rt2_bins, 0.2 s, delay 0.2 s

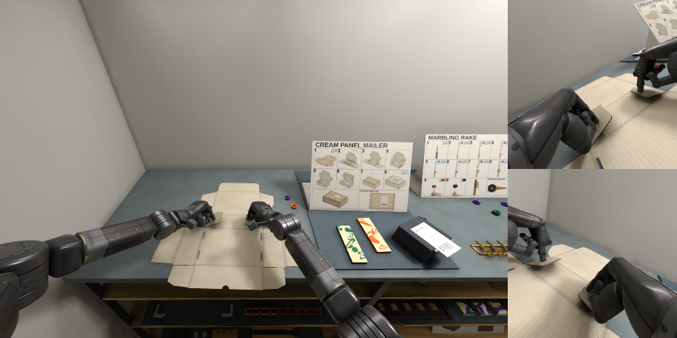R 609 20 33, 25 43 -87, 91 20 36, 0, tips 21 44 80, 17 50 125, 6 43 74, -10 40 66, -22 39 60. L 612 169 33, 23 -44 -87, -90 23 -36, 0, tips 21 -44 80, 17 -48 124, 6 -44 74, -10 -40 66, -22 -39 60. Base. Head 0 35. Camera 81 2 651, 82 0 -57, 0 -100 0

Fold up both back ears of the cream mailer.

0 128 128 128 128 128 128 255 128 128 128 128 127 127 128 128 128 128 128 128 128 128 128 127 128 128 129 128 128 255 128 128 128 128 128 128 128 128 128 128 128 128 128 128 128 128 128 128 128 128
